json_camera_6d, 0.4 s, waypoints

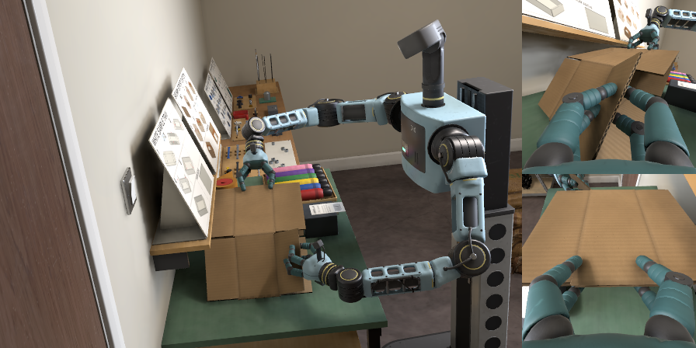R -12 48 1964, 7 91 -40, -100 9 4, 71, tips 19 -44 131, 19 44 130, -19 43 130, -19 -42 131. L 88 225 1693, -63 -27 73, 77 -36 54, 0, tips 16 17 131, 19 3 126, -19 -19 132, -19 -3 125. Base. Camera 1756, -11 -92 -37
{"right": {"position": [-0.012, 0.048, 1.964], "rotation": [-0.072, -0.396, -0.915, -0.995, 0.088, 0.040], "gripper": 0.071, "thumb": [0.019, -0.044, 0.131], "index": [0.019, 0.044, 0.130], "middle": [-0.019, 0.043, 0.130], "ring": [-0.019, -0.042, 0.131]}, "left": {"position": [0.088, 0.225, 1.693], "rotation": [-0.115, -0.895, -0.432, 0.766, -0.357, 0.535], "gripper": 0.000, "thumb": [0.016, 0.017, 0.131], "index": [0.019, 0.003, 0.126], "middle": [-0.019, -0.019, 0.132], "ring": [-0.019, -0.003, 0.125]}, "base": [0.000, 0.000, 0.000]}

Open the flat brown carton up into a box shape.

{"right": {"position": [-0.011, 0.046, 1.963], "rotation": [-0.060, -0.221, -0.973, -0.994, 0.106, 0.037], "gripper": 0.056, "thumb": [0.015, -0.046, 0.132], "index": [0.019, 0.038, 0.132], "middle": [-0.019, 0.045, 0.131], "ring": [-0.019, -0.045, 0.132]}, "left": {"position": [0.088, 0.221, 1.698], "rotation": [-0.145, -0.871, -0.470, 0.778, -0.394, 0.490], "gripper": 0.000, "thumb": [0.019, -0.008, 0.119], "index": [0.019, 0.022, 0.111], "middle": [-0.019, 0.023, 0.110], "ring": [-0.019, -0.022, 0.112]}, "base": [0.000, 0.000, 0.000]}
